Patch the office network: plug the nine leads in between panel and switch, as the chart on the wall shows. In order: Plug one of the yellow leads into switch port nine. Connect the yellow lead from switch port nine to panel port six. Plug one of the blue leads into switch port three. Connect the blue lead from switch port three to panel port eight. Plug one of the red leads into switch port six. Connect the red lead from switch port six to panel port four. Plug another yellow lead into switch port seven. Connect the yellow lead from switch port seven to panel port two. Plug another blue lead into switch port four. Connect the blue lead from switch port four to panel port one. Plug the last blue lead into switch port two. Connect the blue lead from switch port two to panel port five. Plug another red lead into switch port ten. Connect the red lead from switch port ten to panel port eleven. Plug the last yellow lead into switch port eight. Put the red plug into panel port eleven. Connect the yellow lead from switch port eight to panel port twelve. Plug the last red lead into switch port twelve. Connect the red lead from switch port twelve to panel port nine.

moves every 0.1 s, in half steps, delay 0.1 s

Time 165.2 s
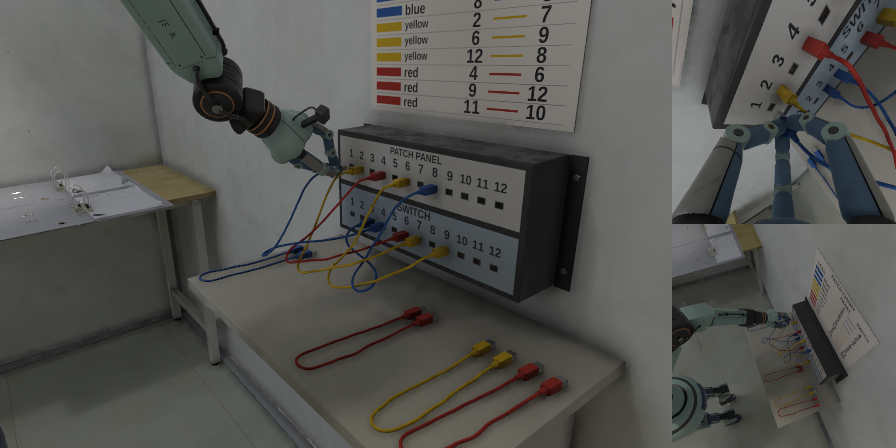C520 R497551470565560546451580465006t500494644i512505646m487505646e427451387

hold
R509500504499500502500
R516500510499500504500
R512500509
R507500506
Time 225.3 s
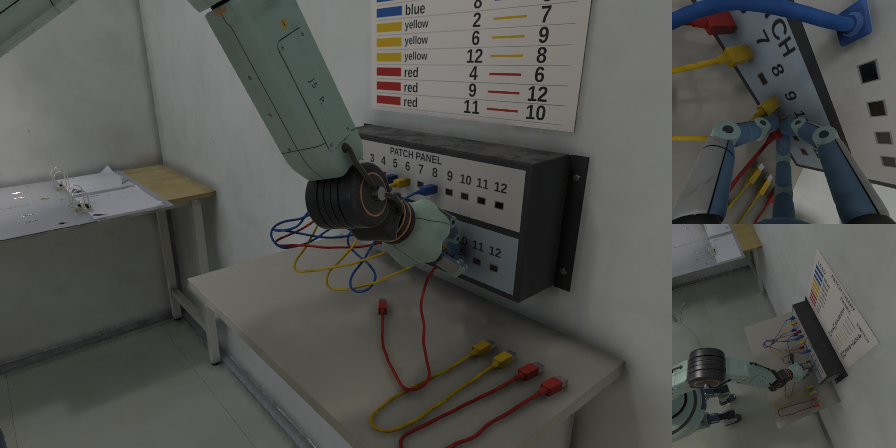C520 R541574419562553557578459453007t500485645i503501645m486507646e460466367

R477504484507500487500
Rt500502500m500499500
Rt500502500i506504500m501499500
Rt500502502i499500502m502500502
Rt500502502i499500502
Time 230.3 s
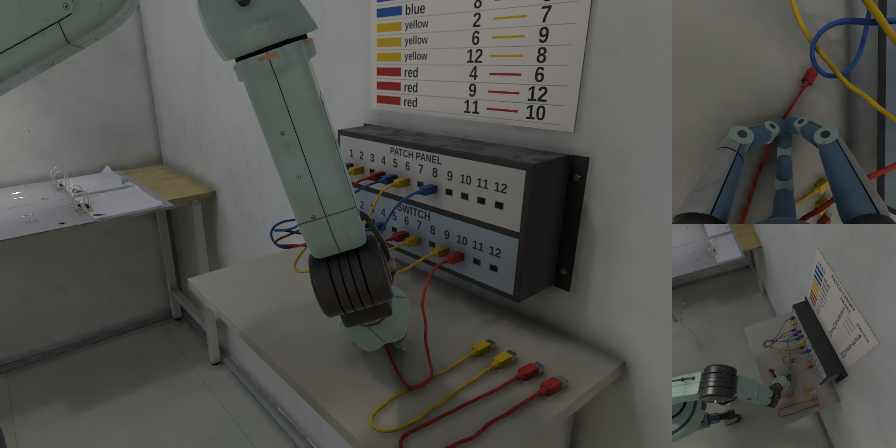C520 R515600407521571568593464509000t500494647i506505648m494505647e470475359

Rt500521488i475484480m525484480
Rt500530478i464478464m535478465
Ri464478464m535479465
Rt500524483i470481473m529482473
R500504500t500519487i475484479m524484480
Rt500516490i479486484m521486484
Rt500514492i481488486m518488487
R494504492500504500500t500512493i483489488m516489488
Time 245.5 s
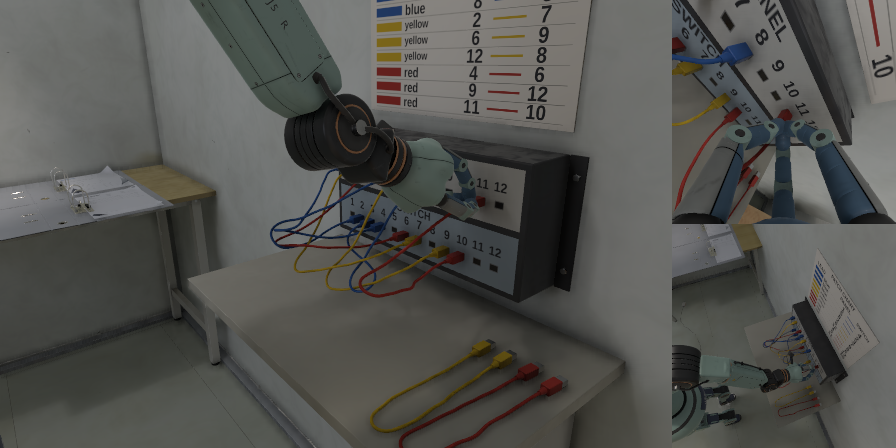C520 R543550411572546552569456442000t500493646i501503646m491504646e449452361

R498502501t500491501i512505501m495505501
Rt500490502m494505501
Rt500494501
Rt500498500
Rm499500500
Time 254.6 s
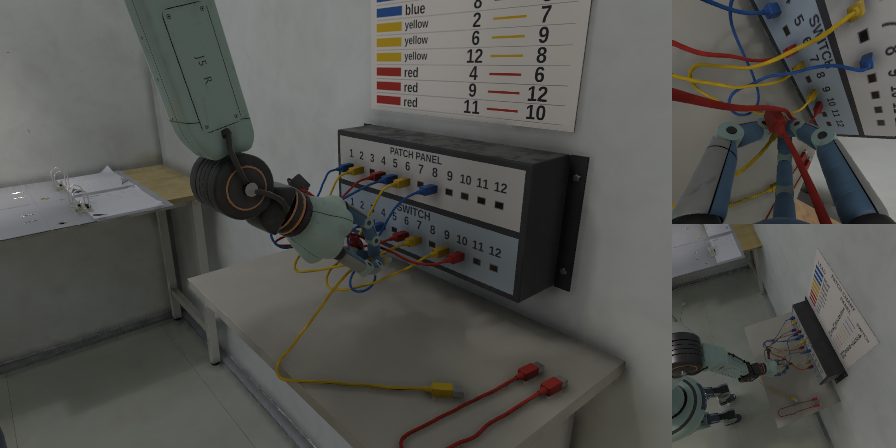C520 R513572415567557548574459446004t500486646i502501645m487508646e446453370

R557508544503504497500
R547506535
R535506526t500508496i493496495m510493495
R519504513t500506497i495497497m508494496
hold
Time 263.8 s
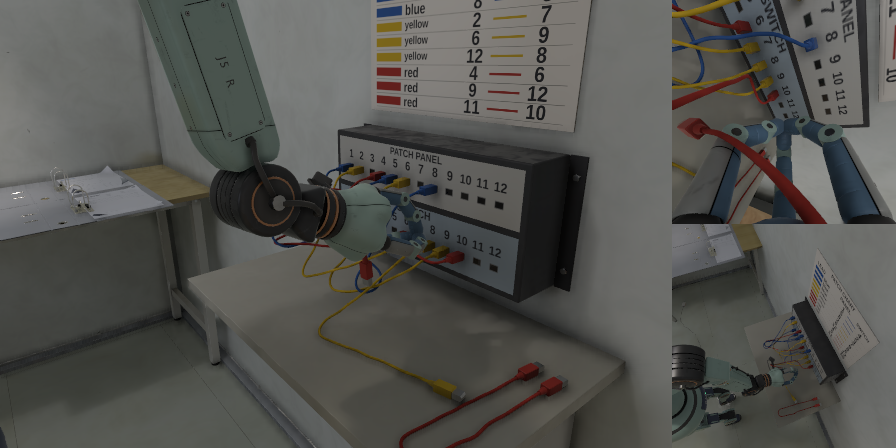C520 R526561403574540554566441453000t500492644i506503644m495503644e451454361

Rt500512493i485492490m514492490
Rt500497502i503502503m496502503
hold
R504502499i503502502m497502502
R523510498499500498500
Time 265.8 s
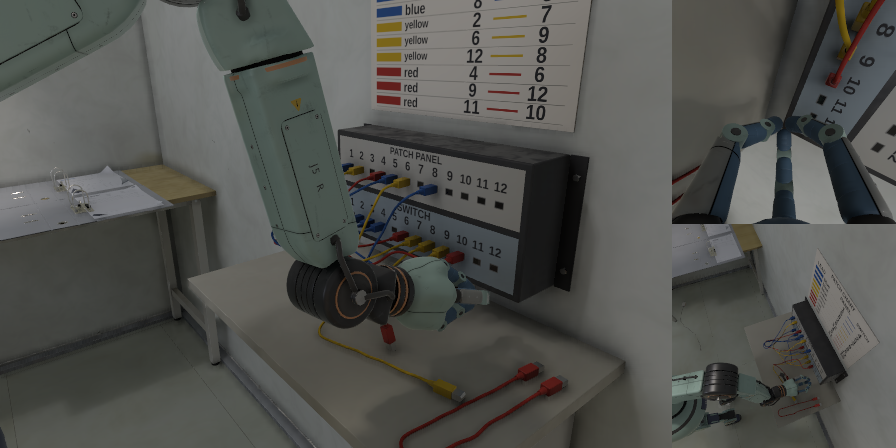C520 R544583400575537555539408508005t500489647i509505646m491505646e470477361

R487498495456478464500
R487498495456480464500
R488498497456480464500
R490496499458480464500
R488494499456480464500
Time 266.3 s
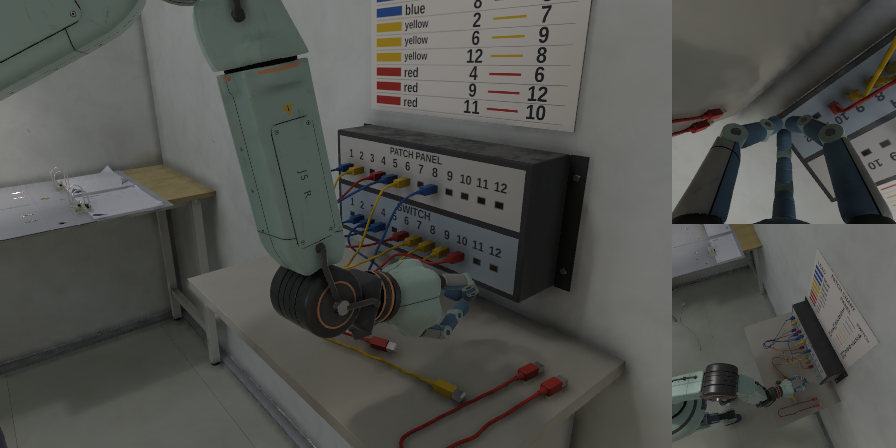C520 R540583398576534555502414551005t500489647i509505646m491505646e470477361

R488494499455480466500
R490494499457482466500
R492496500461484469500
R494498500471488476500
R496498501482492483500
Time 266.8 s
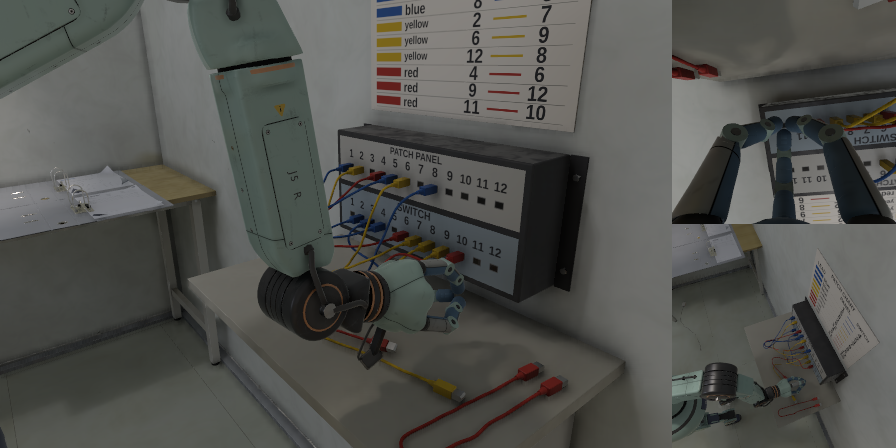C520 R537581398577532556467446577005t500489647i509505646m491505646e469476361

R496498499490496491500
hold
hold
R502500501
R500500500501500502500t500494500i505503500m494503500
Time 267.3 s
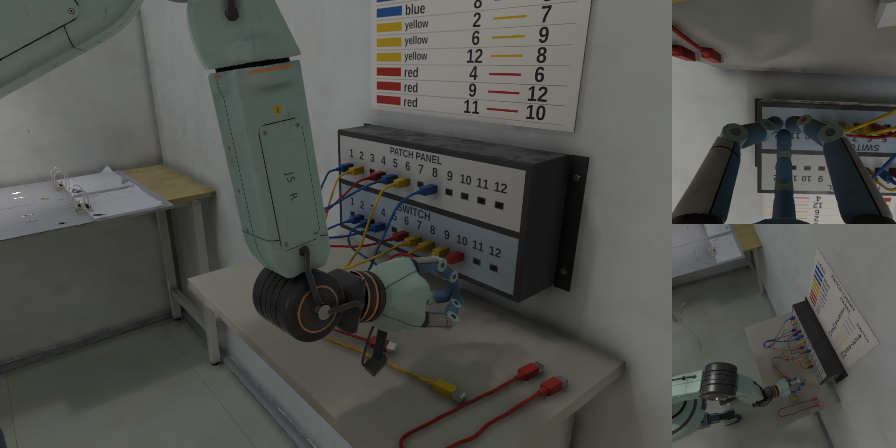C520 R537581398577531556460456580005t500489647i509505646m491505646e469476361

R494504500508508510500t500490500i508505500m491505500
R486506498514516518500
R480508499521526524500t500495500
R473510499527532530500
R471510499531536531500
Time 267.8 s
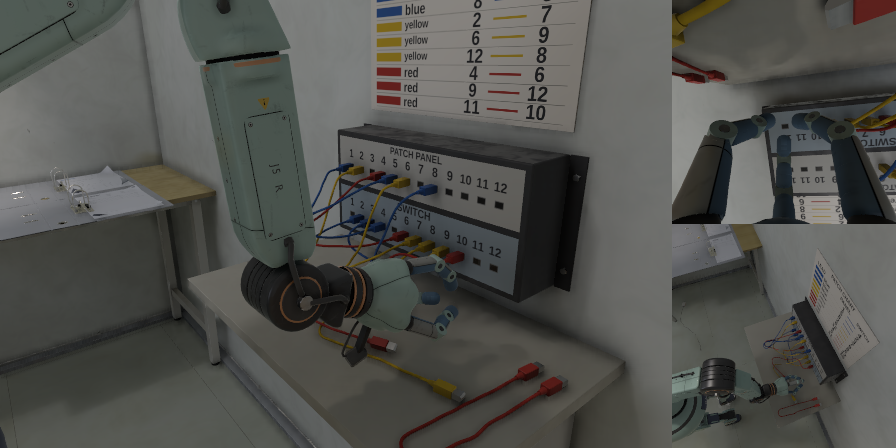C520 R533582398580536549479441578023t500480647i517510646m483510646e467474364

R472510497533538531500
R471512499534538529500
R471512499532540527500
R471510499532540527500
R471510499535542524500
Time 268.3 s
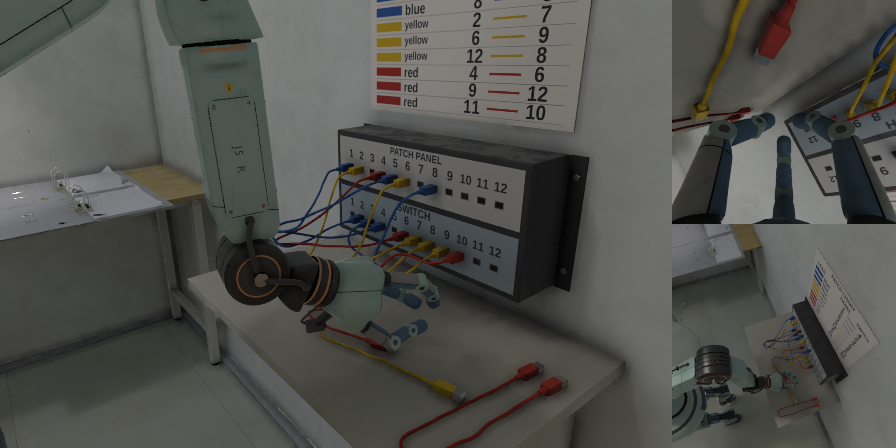C520 R525586396583547531524420555024t500480647i517510646m482510646e462471371

R472510497536542522500
R473510499536542522500
R473510501536542520500
R473510501535544515500
R475510502536544513500
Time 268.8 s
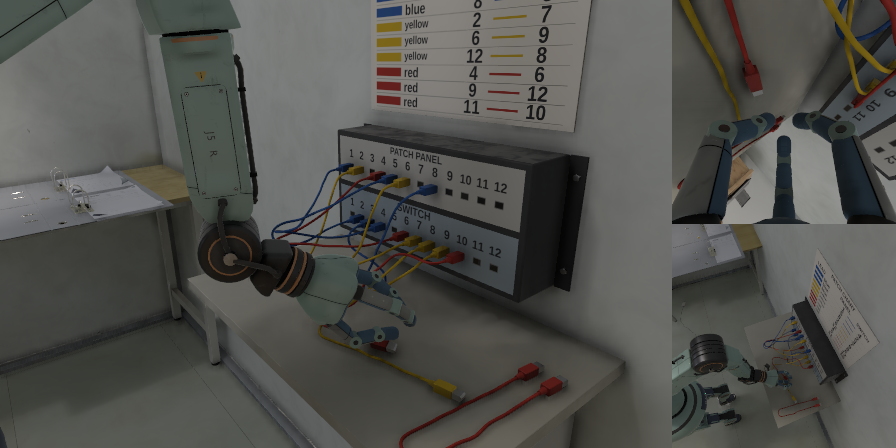C520 R518589396582555515554416510024t500480647i517510646m482510646e455468378

R476508504536544513500
R478506507536544512500
R477506508536544512500
R478506513539544510500
R481504516537542508500
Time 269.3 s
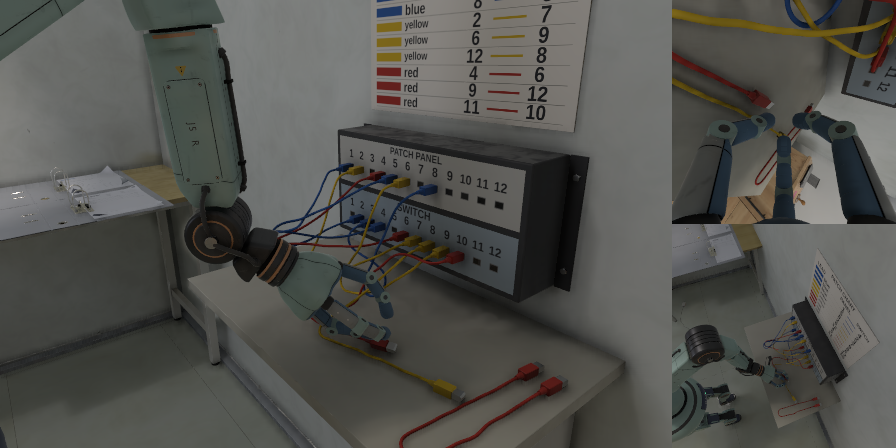C520 R511591397579562501556429458024t500480647i517510646m482510646e450467384

R483502518538544506500
R484500521538544504500
R484500521536540503500
R487498517534536505500
R490500514526528503500
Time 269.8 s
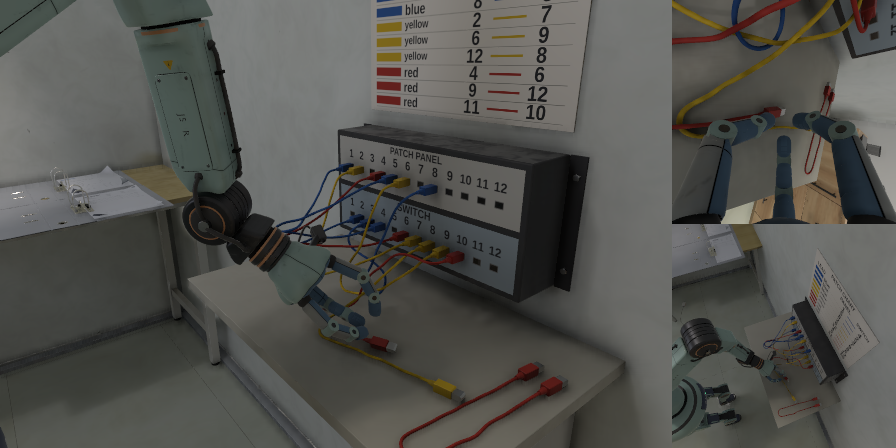C520 R506591402575566493534454418024t500480647i517510646m482510646e445466388

R494500509516518502500
R497500505508510502500
hold
hold
R518516496t500498500i502501500m499501500
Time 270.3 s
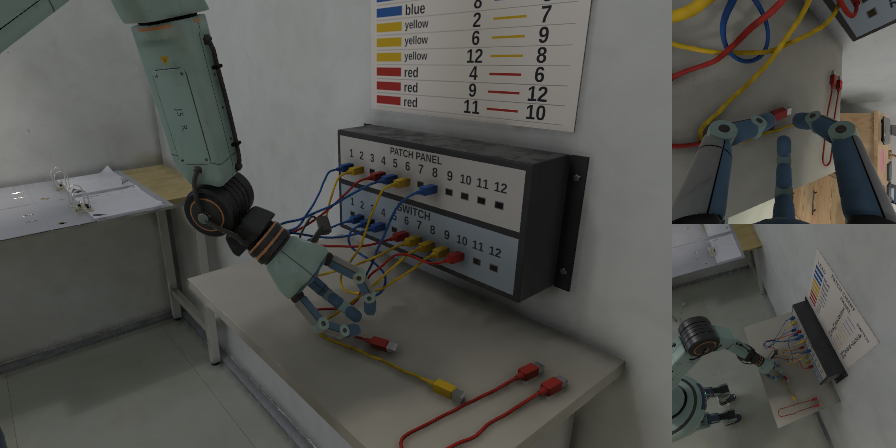C520 R505591403573568491523463410024t500480647i517510646m482510646e443465389

R535530495
R535534495500498500500
R526528494
R517524498
R509522498
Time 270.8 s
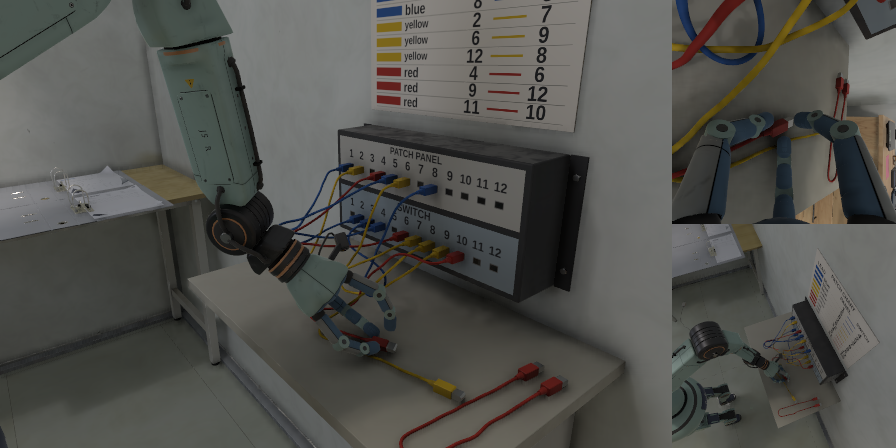C520 R512598402573568492524463410028t500478647i519511646m481511646e449471389

hold
R501508498t500503501i496498500m503497500
hold
Ri496498500
Rt500502501i496497500m502497500
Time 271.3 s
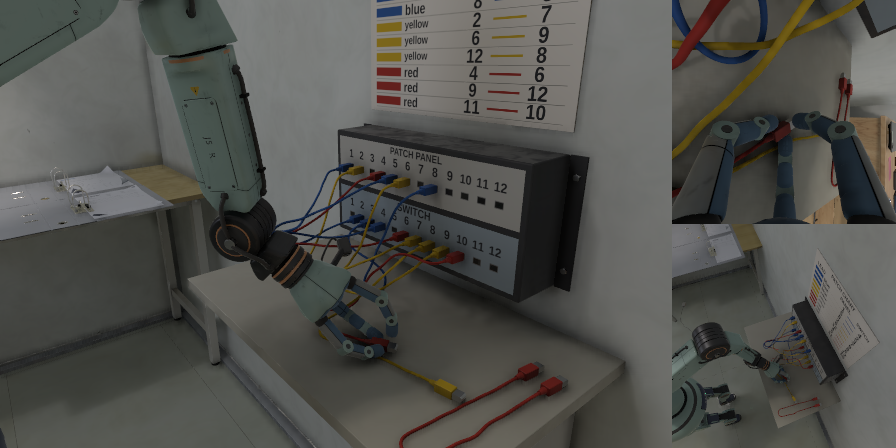C520 R513600402573568492524464410019t500484646i516510647m485511646e450473390

Rt500497501i496497500m498499500
Ri496497500
Ri495498500
Ri495498500
Ri495498500
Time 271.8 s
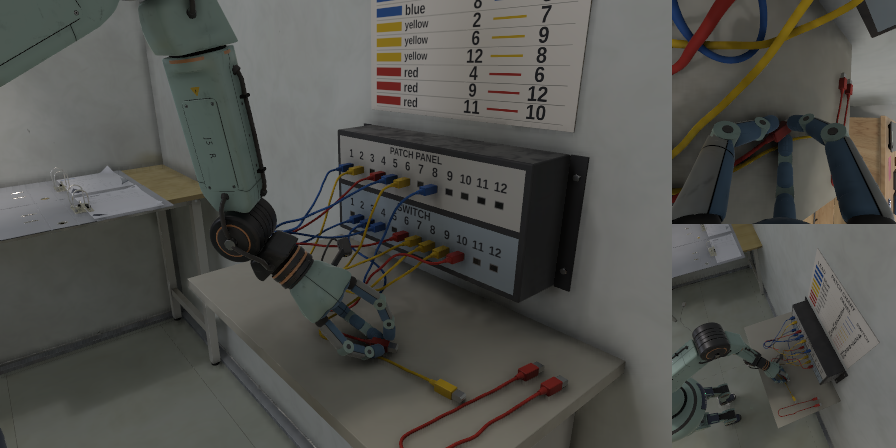C520 R513600402573568492524464410015t500485645i511506647m485510646e451473390

Ri495497500
Ri495497500
Rt500501500i496497497m502497499
Rt500504499i493496495m505495498
hold
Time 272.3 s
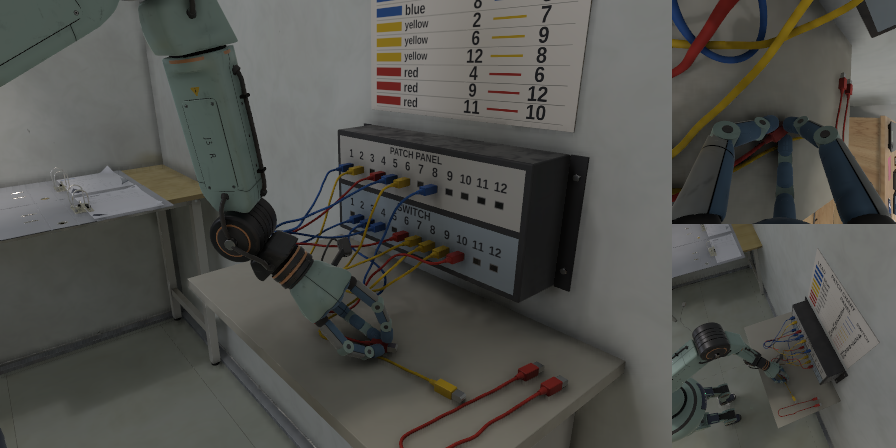C520 R513600402573568492524463410011t500485645i507504647m486510645e451473390

Ri493496496m505495498
R500498500t500504498i492496495m506495497
R500490500t500505498i491495494m507494496
R500478500t500506498i490495494m508494496
R500466500t500504499i495498497m506495497
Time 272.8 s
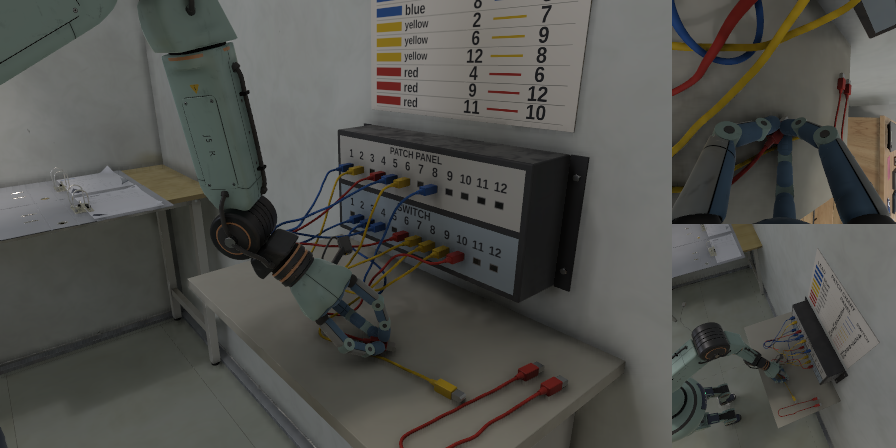C520 R513599402573568492524463410006t500486645i503501644m487509645e450472389

R500456500
R498456499
R500462500
R500474500
R500486500
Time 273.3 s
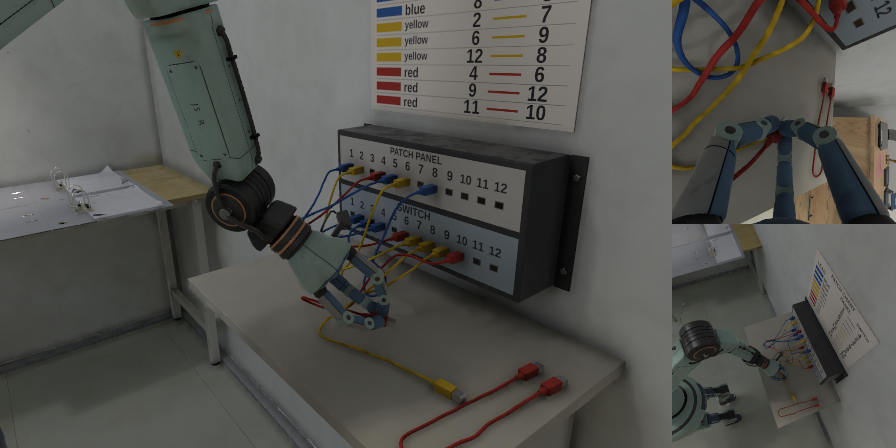C520 R513588402573568492524464410005t500486646i502501644m487509645e446464385

hold
hold
hold
R506490500501492496500
R513476499504484493500
R521464499506476491500
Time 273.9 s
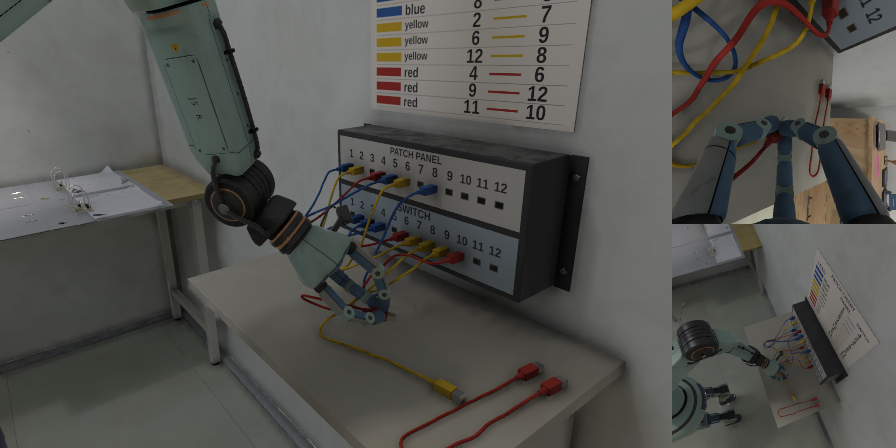C520 R513586402574567494526463411005t500486646i502501644m487509645e445462384

R525456498507472489500
R527454499509470490500
R527452499508468492500
R527450499508468492500
R527450501509468490500
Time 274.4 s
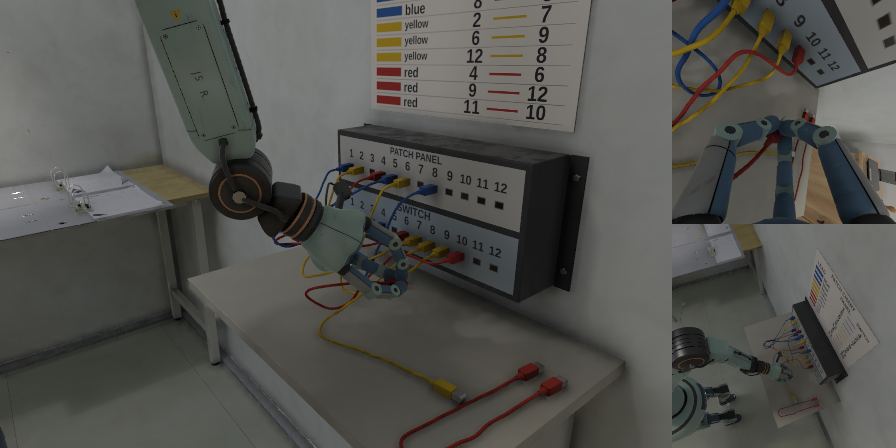C520 R520574403577561518545466417005t500486646i502501644m487509645e446455373

R529450501509468490500
R529452499506468491500
R529452499502468492500
R529450501500468492500t500506497i495497497m507495496
R532452504501466490500t500505498i496498498m506495497
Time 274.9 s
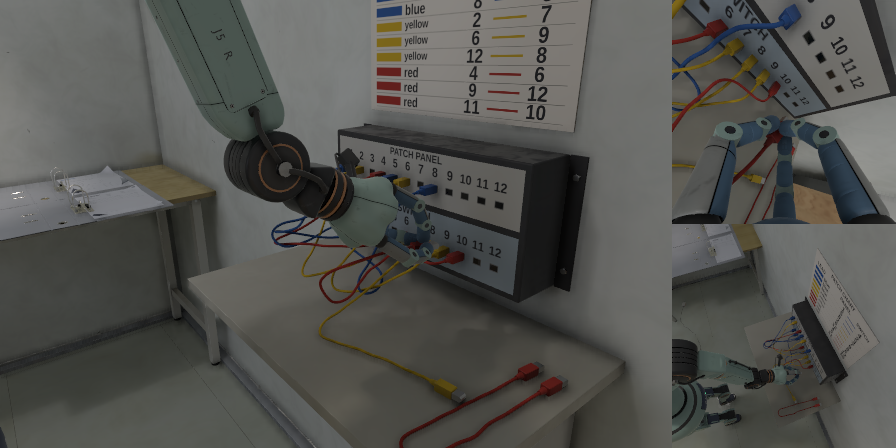C520 R528561403573553543565467431005t500486646i502501644m487509645e446449362

R537456508498468491500
R543468516496476493500t500504498
R545480524495482495500
R540494527
R531500523
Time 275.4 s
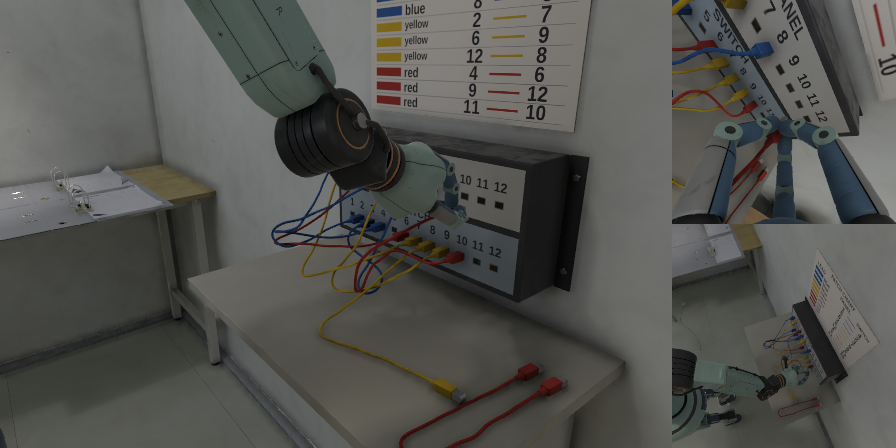C520 R538551407564549559577460450005t500486646i502501644m487509646e448450356

R515502512
hold
R500500500
hold
R502500501
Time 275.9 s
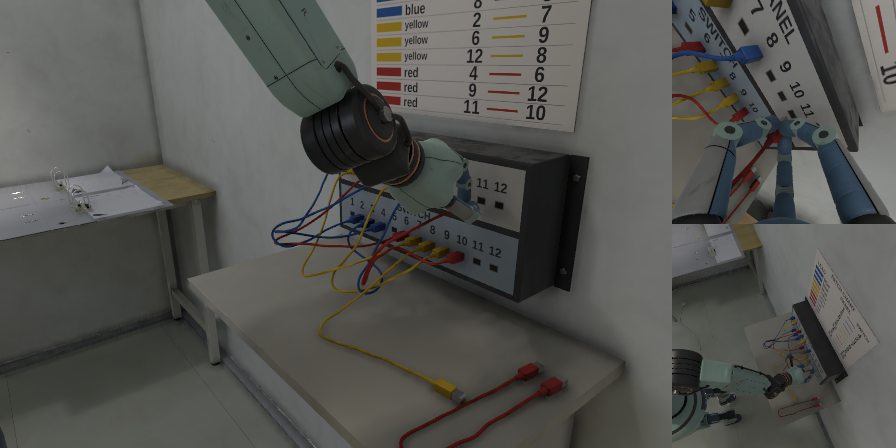C520 R543551410563549560577460451005t500486646i502501644m487509646e450452358

R509498504
R514496510
R512498509
R509498506
R505500503
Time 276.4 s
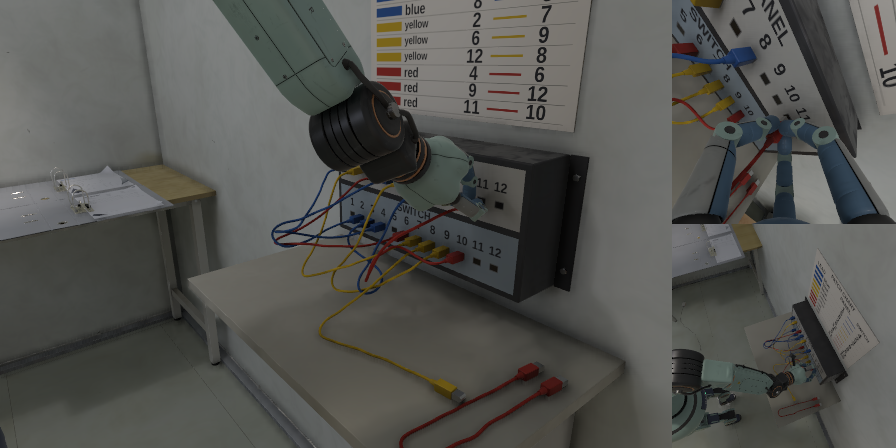C520 R545550412563549560577460451005t500486646i502501644m487509646e451453358

R505500503
R507500506
R511500507
R511500507
R510500509t500506497i496498497m508495496
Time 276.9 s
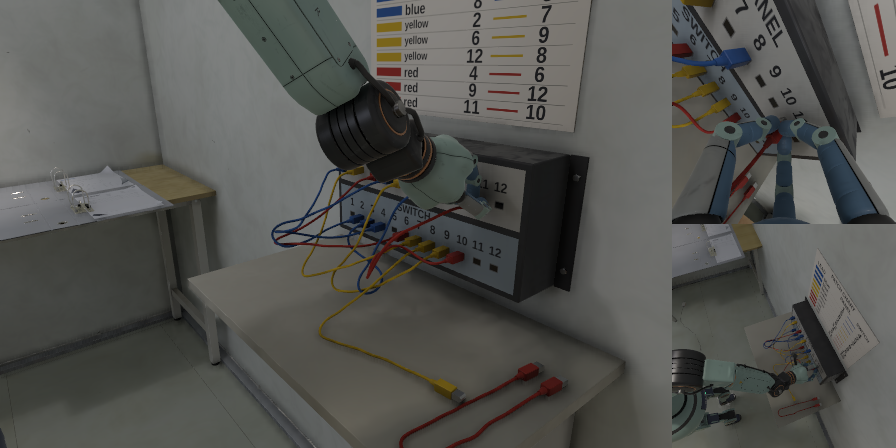C520 R547550413563549560577460451005t500486646i502500644m487508646e452454359

Rt500507497i495497497m510495495
R505502505m510494495
hold
hold
R501502502t500504499i498499499m505497498
R494504498t500501500i500501500m500501500
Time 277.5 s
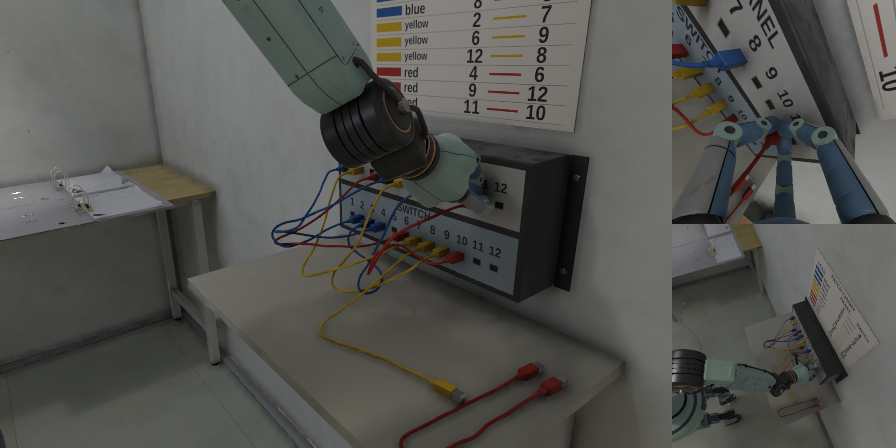C520 R547550414563549560577460451004t500486645i501500643m487508645e452454359

R479506486503500495500t500498500i502501500m498501500
R465508474506500491500t500496500i503502500m496501500
R473504478504500493500
R490500491t500498500m498500500
Ri509505501m501499500
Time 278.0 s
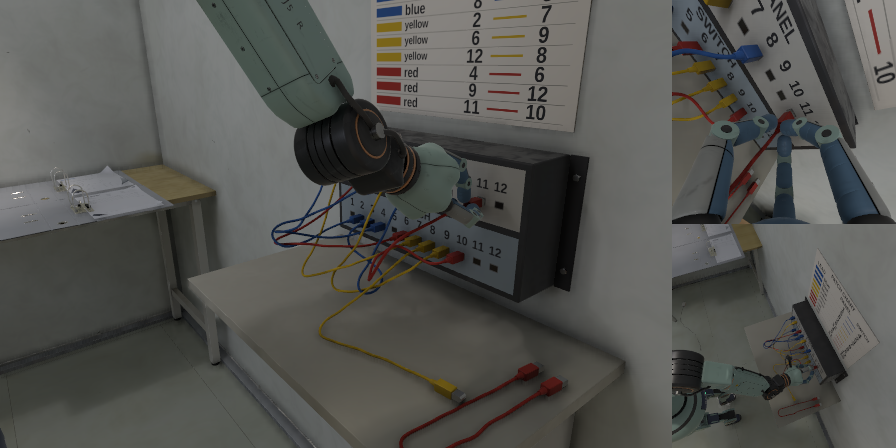C520 R542551410566544561575458450011t500482646i504502643m484510646e451453358

Rt500504501i501501504m502498501
Ri501501503
Ri499500502m503498500
Rt500505500i496498500m504498500
Rt500506500m504498500
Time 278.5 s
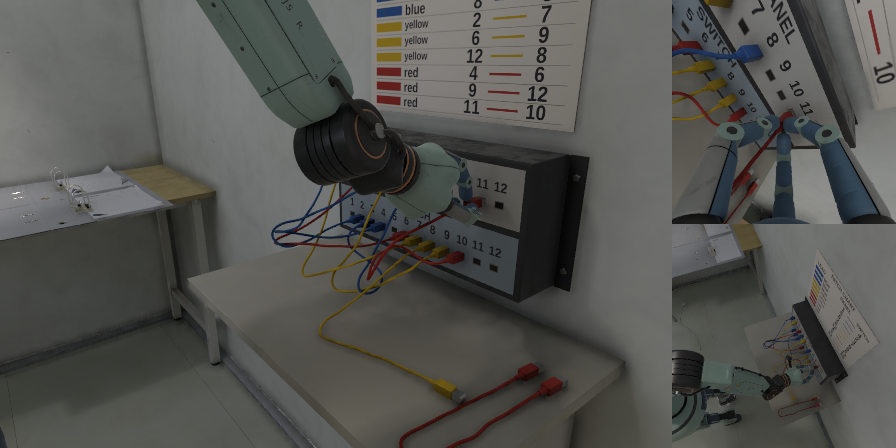C520 R542551410566544561575458450009t500486647i507504647m486508646e451452358

Rm504498500
Rt500506500m504498500
Rt500506499m504497500
Rt500506497i494496496m505497497
Rt500515490i481488486m518489487
Rt500514492i483489489m516491490
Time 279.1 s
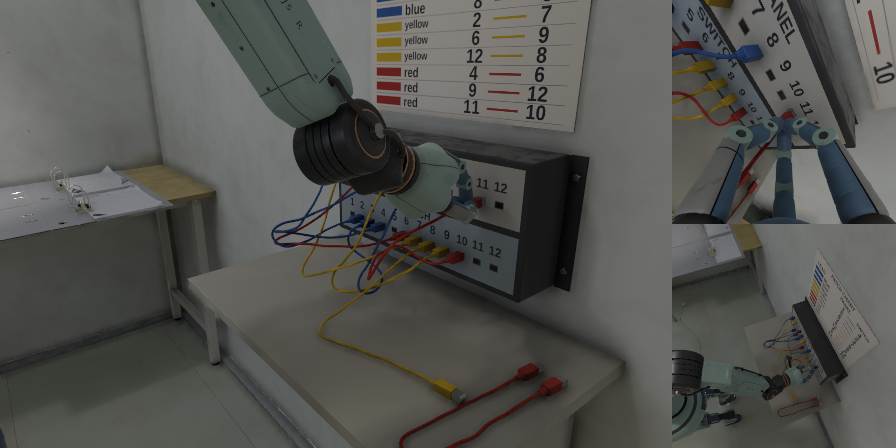C520 R542551410565544561575458450002t500492648i505504647m490506648e451452358

R505500505t500509496i490493494m509494495
R510498509t500507497i493494496m507496497
R515498514
R518500517
R522500518
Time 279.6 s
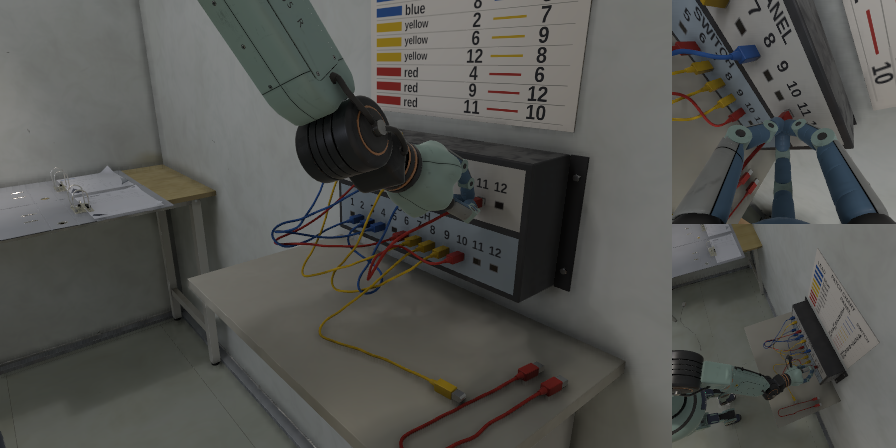C520 R543550410565545561576458450000t500492647i503504647m489504646e451453358

R524500519
R524500519
R519502515
R508506508t500504497i497497497m507499497
R498506501t500498499i505501499m502502499
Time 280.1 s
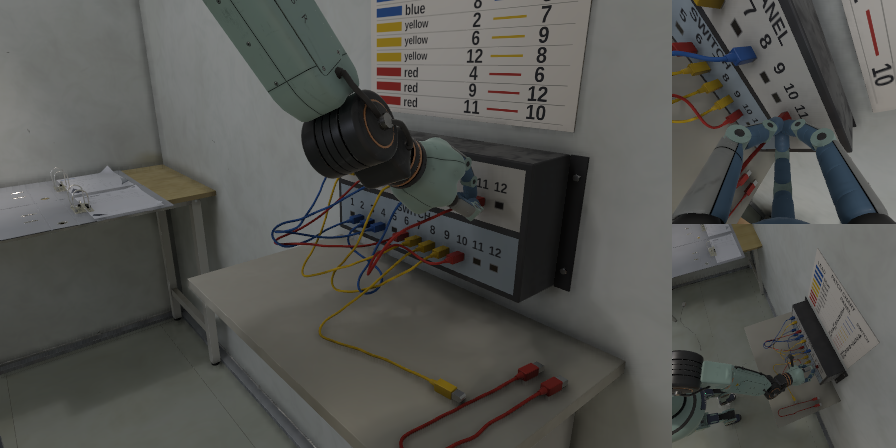C520 R544550411565546561576458450000t500491647i502503647m488504647e452453358

R496506501t500493500i511504500m498504500
Rt500492500i511504500m497503500
R498502499t500493501m496503501
Rt500497500m498501500
hold
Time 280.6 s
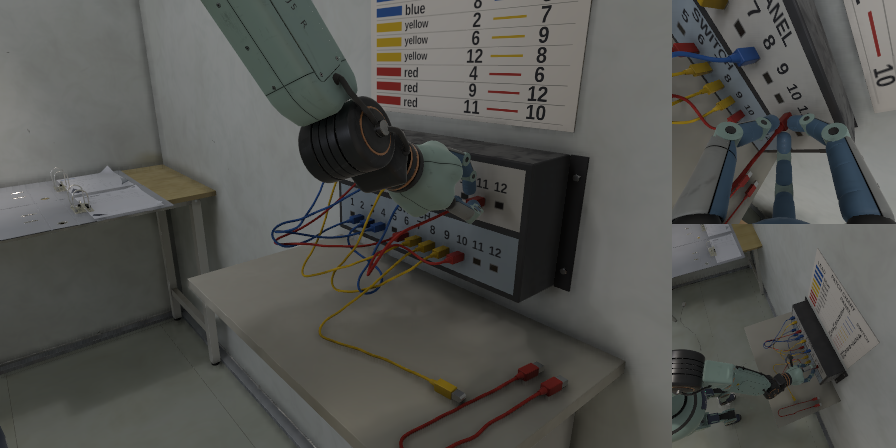C520 R543551411565545561576458450014t500484647i512507646m487508647e452453358

Rt500501500
R495496497t500498500i503502500m498501500
R477486484
R459478469503504503500i502501500m498501500
R446474453515518512500
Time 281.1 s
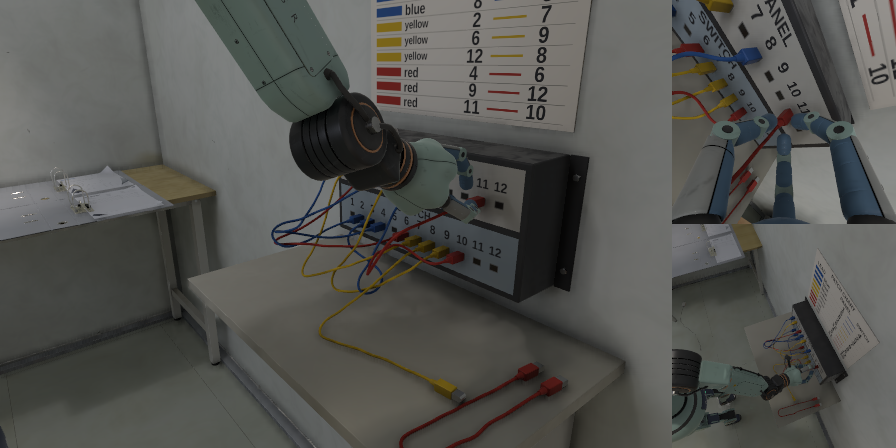C520 R540549408566544561575458449020t500482647i516509646m485509646e450451357

R444478446524534521500
R452486448529542524500
R459492452533544523500
R463494453534546521500
R463496453534548521500
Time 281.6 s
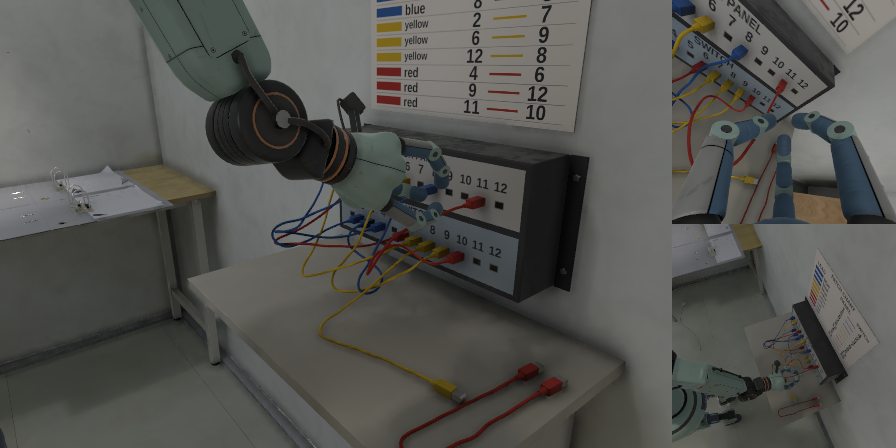C520 R527544394576544548558488419021t500481647i516509646m484509646e438442353

R466500456534548521500
R469508459534546519500
R475514462534546519500
R478522465534548519500
R482528473533548517500
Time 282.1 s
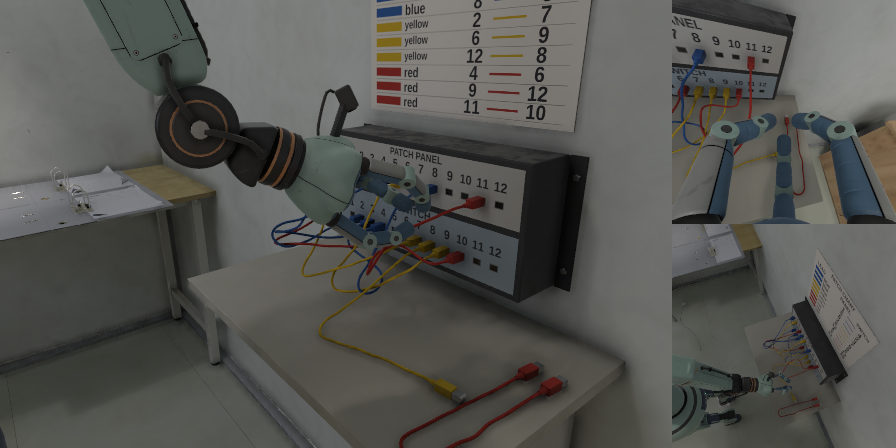C520 R519546382584547527516525405021t500481647i516509646m484509646e430438353

R486536476533548515500
R491544479531548514500
R494552482531550514500
R499556487530552512500
R502562492530552512500
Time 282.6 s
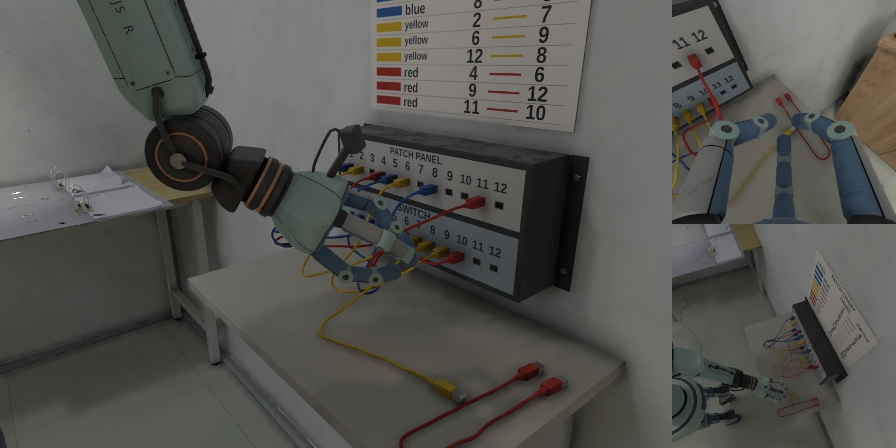C520 R516558375584555503469552420021t500481647i516509646m484509646e434441359

R505566495529552510500
R507566496528554505500
R507564498528554503500
R508560500527554501500
R511558505528554497500
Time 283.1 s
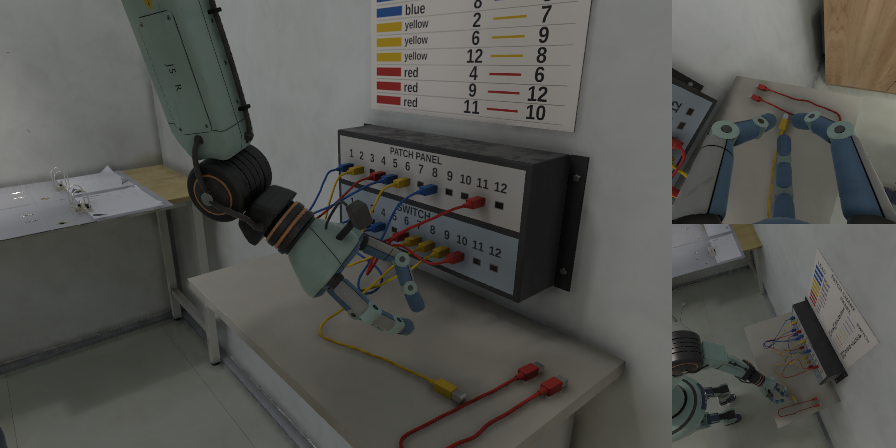C520 R517575373575562478435566462021t500481647i516509646m484509646e445452370

R512554509528554495500
R515546514529552493500
R519540522530550489500
R522530533530548487500
R522522535528542489500
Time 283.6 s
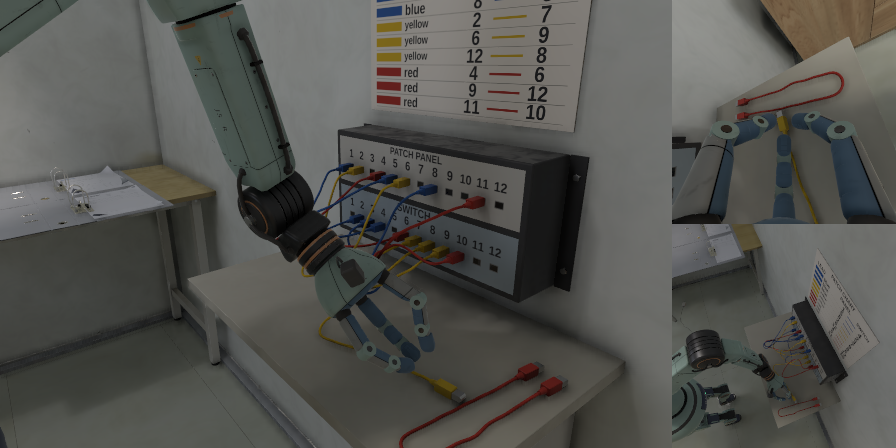C520 R521589377564566461434574516021t500481647i516509646m484509646e452466380

R518514527521530491500
R512506518514518493500
R506502510
R501500502
hold
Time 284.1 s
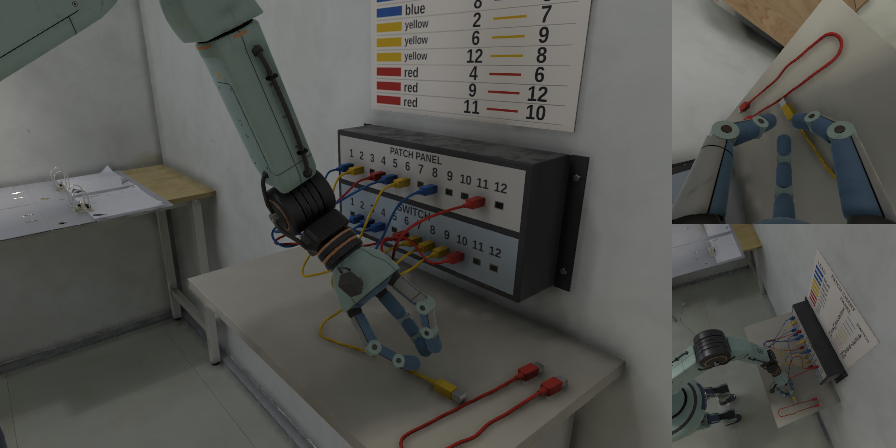C520 R524591382560568457444573539021t500481647i516509646m484509646e454472384

hold
R513514491502500501500
R525530482
R526534480
R521528485500498500500
R513524491
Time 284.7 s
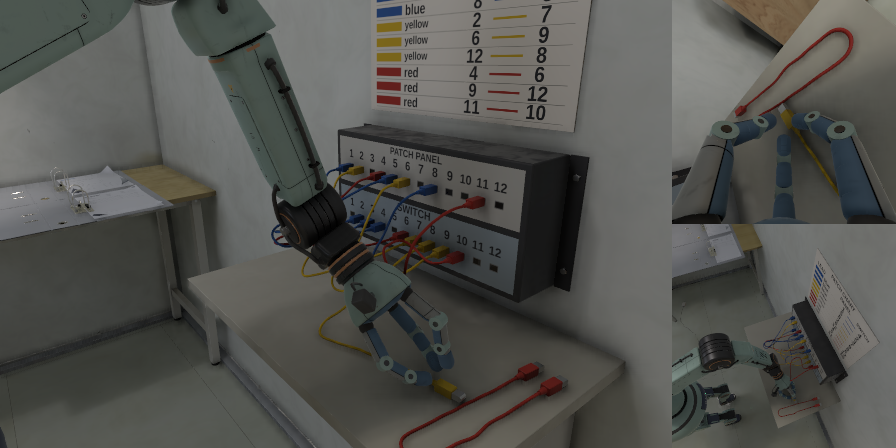C520 R528596379560568458444573539021t500481647i516509646m484509646e458476383

R506520493
R503512497
hold
Rt500505500i496500501m503500501
hold
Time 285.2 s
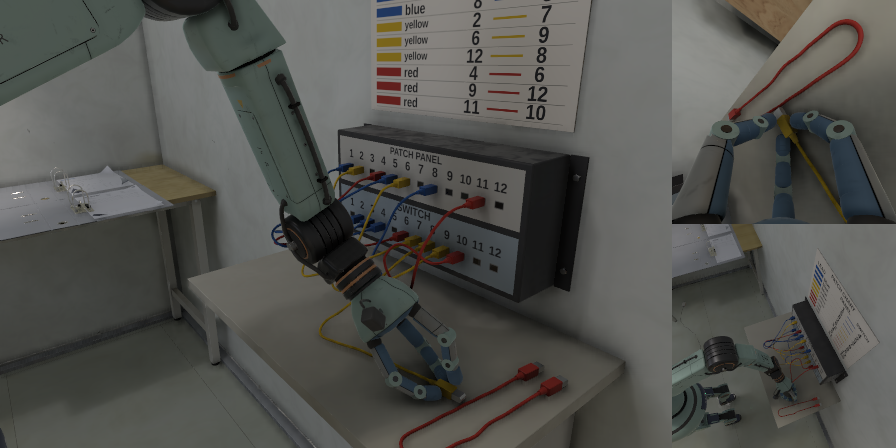C520 R530600378560568459444573539020t500481647i516507646m484508646e460479382

Rt500505500i496500501m504500501
R500502500t500505500i500502500m500502500
Rt500505500
Rt500505500
Rt500505499
